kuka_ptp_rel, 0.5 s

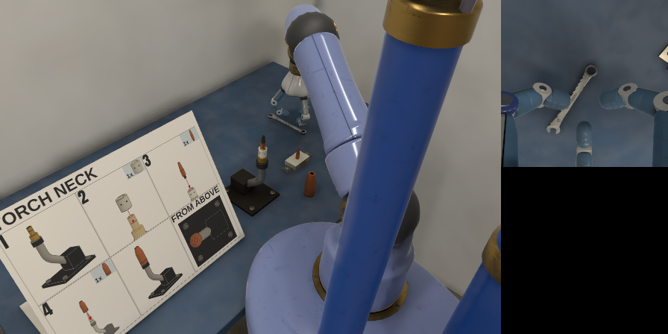R joints 9 63 -26 60 26 62 -145, 623 -224 893, 0 0 -100, -35 94 0, 35, tips 0 -25 132, 23 13 132, -23 13 132. Torso joints 582. Base. Camera -265 391 1619, 67 -36 -65, -46 -89 2

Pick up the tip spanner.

PTP_REL {A1 0.94, A2 4.31, A3 1.37, A4 -1.94, A5 0.29, A6 -2.65, A7 0.77}
GRIP(21.5)
SET_thumb({thumb_x 0.0, thumb_y 0.2, thumb_z 0.0})
SET_index({index_x -1.8, index_y -0.9, index_z 0.0})
SET_middle({middle_x 1.8, middle_y -0.9, middle_z 0.0})
